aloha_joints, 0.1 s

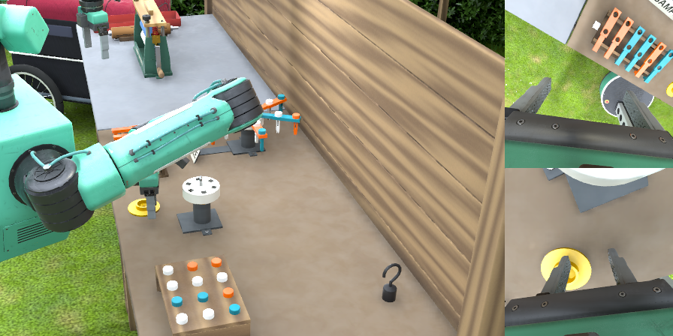R joints 105 5 -119 114 -86 60 -46, 408 45 28, 0 -1 -100, -51 -86 1, 57. L joints -14 117 20 98 117 -90 16, 498 518 310, 0 0 -100, 0 -100 0, 110. Torso joints 591. Base. Camera -304 -1392 1038, 51 71 -49, 81 -58 1
[-0.245, 2.046, 0.353, 1.712, 2.036, -1.577, 0.286, 1.00, 1.835, 0.092, -2.076, 1.982, -1.499, 1.044, -0.807, 0.52, 0.591, 0.000, 0.000, 0.000]

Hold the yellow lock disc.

[-0.250, 2.046, 0.353, 1.707, 2.036, -1.575, 0.281, 1.00, 1.820, 0.085, -2.088, 1.973, -1.515, 1.036, -0.803, 0.52, 0.591, 0.000, 0.000, 0.000]
